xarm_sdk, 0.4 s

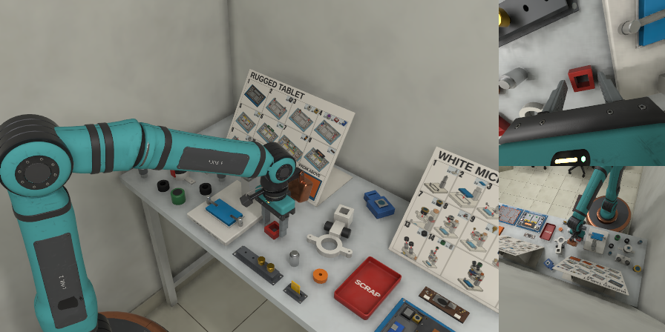R 618 -104 29, 0 0 -100, 1 100 0, 58. Base. Camera 28 -745 934, 49 61 -62, 77 -64 -3
arm.set_servo_cartesian([618.3, -104.1, 28.9, -179.9, 0.0, 179.5])
arm.set_gripper_position(446)
base.move(0.0, 0.0, 0.0)

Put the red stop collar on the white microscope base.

arm.set_servo_cartesian([618.1, -103.3, 20.7, -179.9, 0.1, 179.5])
base.move(0.1, 0.1, 0.0)
